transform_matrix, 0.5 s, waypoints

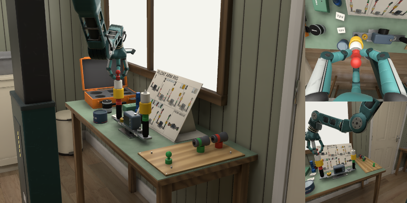R 386 414 252, -1 0 -100, -44 -90 0, 24, tips 0 -21 150, 17 10 151, -17 10 151. Base. Camera -345 -1297 635, 46 85 -27, 88 -48 0
matrix: 0.896 -0.444 -0.006 0.386 -0.444 -0.896 -0.002 0.414 -0.005 0.004 -1.000 0.252; gripper: 0.024; thumb: 0.000 -0.021 0.150; index: 0.017 0.010 0.151; middle: -0.017 0.010 0.151
base: 0.000 0.000 0.000

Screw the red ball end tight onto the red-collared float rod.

matrix: 0.969 0.246 0.000 0.386 0.246 -0.969 -0.007 0.413 -0.002 0.006 -1.000 0.252; gripper: 0.026; thumb: 0.000 -0.022 0.150; index: 0.018 0.010 0.151; middle: -0.018 0.010 0.151
